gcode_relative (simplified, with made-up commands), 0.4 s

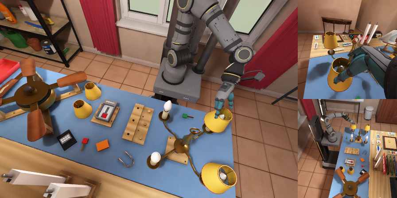R 363 225 1045, 39 41 -83, 72 -69 0, 54, tips 13 -6 105, 13 85 105, 5 37 62. Base. Camera 704 -23 1511, -54 -10 -83, -27 96 6

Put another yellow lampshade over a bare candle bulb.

G91 G1 X-7.7 Y-64.5 Z25.1 A0.0 B0.3 C-11.3 S54.3
